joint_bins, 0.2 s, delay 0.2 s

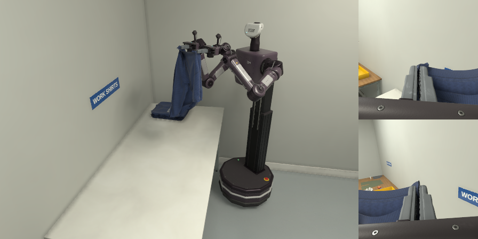R joints 53 1 0 113 -40 -66 39, 633 -125 1550, 96 25 7, 25 -97 1, 4. L joints 70 19 -45 112 9 -79 39, 613 41 1549, 100 -6 7, -6 -100 -1, 3. Torso joints 874. Base. Camera 1552 1328 1909, -46 -76 -47, -84 53 -4

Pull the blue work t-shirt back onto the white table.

128 128 128 128 128 128 128 6 128 128 128 128 128 128 128 0 128 128 128 128
